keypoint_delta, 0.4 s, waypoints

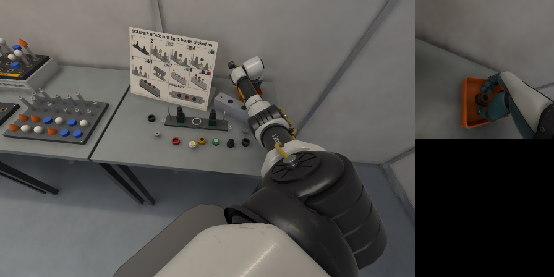R 227 592 736, 0 100 0, 44 0 90, 34, tips 15 22 124, 24 71 125, 6 71 125, -10 42 58, -22 40 53. Base. Head -41 53. Camera 1435, 2 81 58, 100 -2 0

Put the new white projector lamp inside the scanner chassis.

R500486500498501496502501504t500500500i499501500m501501501r500498507l500500504 B500500500
